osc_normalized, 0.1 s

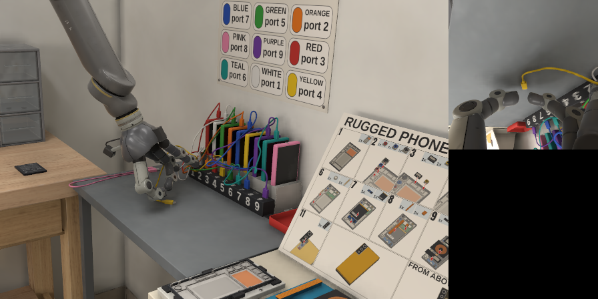R 588 -91 32, 25 -36 -90, 95 26 16, 14, tips 0 -20 158, 30 124 157, 0 18 160, -30 122 160. Base. Camera -263 -810 473, 80 53 -29, 56 -83 4

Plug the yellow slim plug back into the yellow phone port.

[0.002, 0.009, -0.031, -0.009, 0.017, 0.000, 0.80, 0.000, 0.000, 0.000, 0.000, 0.000, 0.000, 0.000, 0.000, 0.000, 0.000, 0.000, 0.000, 0.000, 0.000, 0.000]
